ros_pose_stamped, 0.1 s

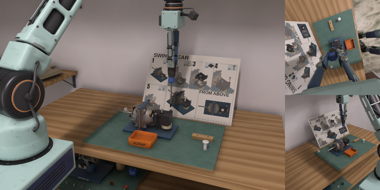R 565 -260 299, 0 -2 -100, -99 12 -1, 31. Base. Camera -453 -464 533, 90 29 -34, 30 -95 0
pose: {position: {x: 0.5648, y: -0.2597, z: 0.2993}, orientation: {x: 0.664, y: -0.748, z: 0.008, w: 0.005}}
gripper: {position: 0.0306}
base: {forward: 0.0000, left: 0.0000, turn_left: 0.000}

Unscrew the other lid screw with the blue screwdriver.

pose: {position: {x: 0.5636, y: -0.2598, z: 0.2968}, orientation: {x: 0.455, y: -0.891, z: 0.008, w: 0.006}}
gripper: {position: 0.0015}
base: {forward: -0.0001, left: 0.0000, turn_left: 0.000}
